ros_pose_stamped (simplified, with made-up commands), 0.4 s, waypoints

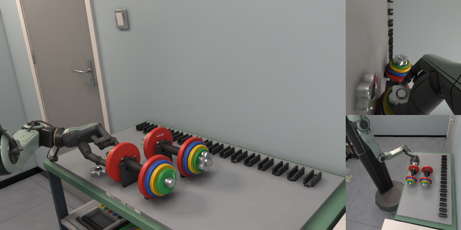R 324 315 86, 64 -61 -46, 76 56 32, 28, tips 16 22 148, 22 85 150, 8 54 76, -14 51 68. Base. Camera 387 -696 554, 13 93 -33, 98 -17 -8
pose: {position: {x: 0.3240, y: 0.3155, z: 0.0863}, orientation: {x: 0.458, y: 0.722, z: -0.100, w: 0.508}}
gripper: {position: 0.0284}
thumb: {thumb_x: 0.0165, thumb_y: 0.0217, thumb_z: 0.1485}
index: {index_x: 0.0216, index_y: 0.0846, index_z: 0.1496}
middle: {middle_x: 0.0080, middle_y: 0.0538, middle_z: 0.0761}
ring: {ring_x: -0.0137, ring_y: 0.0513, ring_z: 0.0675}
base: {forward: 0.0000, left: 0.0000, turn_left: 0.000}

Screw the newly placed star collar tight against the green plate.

pose: {position: {x: 0.3293, y: 0.3183, z: 0.0824}, orientation: {x: 0.486, y: 0.685, z: -0.013, w: 0.542}}
gripper: {position: 0.0072}
thumb: {thumb_x: 0.0225, thumb_y: 0.0656, thumb_z: 0.1348}
index: {index_x: 0.0260, index_y: 0.0494, index_z: 0.1376}
middle: {middle_x: 0.0080, middle_y: 0.0539, middle_z: 0.0762}
ring: {ring_x: -0.0136, ring_y: 0.0507, ring_z: 0.0679}
base: {forward: 0.0002, left: 0.0000, turn_left: 0.000}
